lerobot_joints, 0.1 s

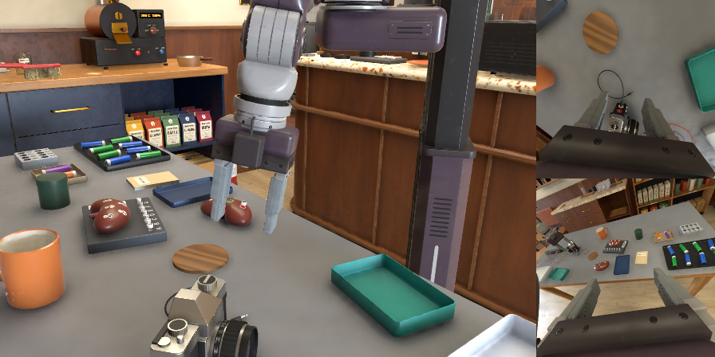R joints 16 -14 74 116 -84 -60 -167, 306 -58 320, 36 79 -50, 87 -47 -12, 94. L joints 83 39 57 55 19 26 -8, 142 620 129, 15 7 -99, -99 -3 -15, 60. Torso joints 871. Camera -37 1160 375, 25 -91 -33, -96 -26 0
{"right_j1.pos": 15.7, "right_j2.pos": -13.8, "right_j3.pos": 73.7, "right_j4.pos": 115.6, "right_j5.pos": -84.0, "right_j6.pos": -59.6, "right_j7.pos": -166.7, "right_grip.pos": 100, "left_j1.pos": 83.4, "left_j2.pos": 38.8, "left_j3.pos": 56.6, "left_j4.pos": 55.1, "left_j5.pos": 19.0, "left_j6.pos": 25.8, "left_j7.pos": -8.2, "left_grip.pos": 64, "t1.pos": 871.1}

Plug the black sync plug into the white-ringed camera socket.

{"done": true}
